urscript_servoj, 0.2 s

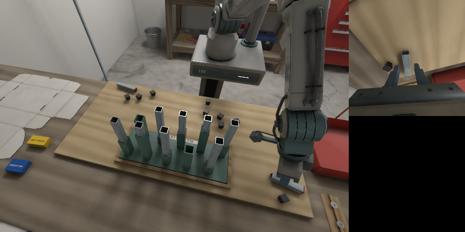R joints -18 47 0 89 26 36 103, 624 247 62, 8 30 -95, -97 26 0, 36. Torso joints 570. Base. Camera 873 -30 559, -61 -16 -77, -24 97 -1
servoj([-0.3126, 0.8265, 0.0074, 1.5501, 0.4478, 0.6343, 1.8039])
rq_move(173)
set_torso([0.570])
set_base([0.000, 0.000, 0.0000])

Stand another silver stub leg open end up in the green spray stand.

servoj([-0.3033, 0.8707, 0.0206, 1.5453, 0.4561, 0.5987, 1.7763])
set_base([0.000, 0.000, 0.0003])
